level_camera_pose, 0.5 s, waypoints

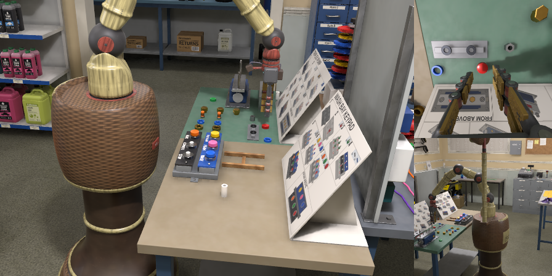R 249 600 1517, 0 100 0, 8 0 100, 41. Base. Camera 1498, 1 43 90, 100 -2 0
R562650629500600500508500600041 B500500500

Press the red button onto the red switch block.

R562661629
